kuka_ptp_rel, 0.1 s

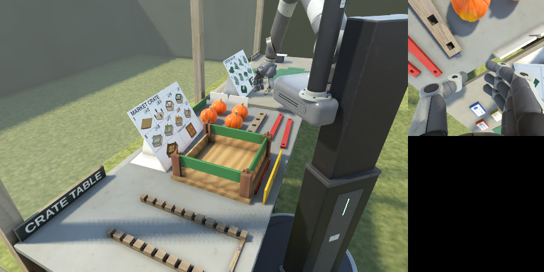R joints 8 48 -3 99 10 28 -47, 655 -86 148, 17 5 -98, 95 26 17, 37, tips 0 -31 176, 30 29 178, 0 29 178, -30 29 178. Torso joints 918. Base. Camera -637 676 677, 83 -24 -51, -29 -96 -2

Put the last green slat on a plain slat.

PTP_REL {A1 -0.05, A2 -0.10, A3 0.00, A4 0.14, A5 0.02, A6 -0.08, A7 0.06}
GRIP(37.2)
SET_base({forward 9.8, left 0.2, turn_left 3.14})
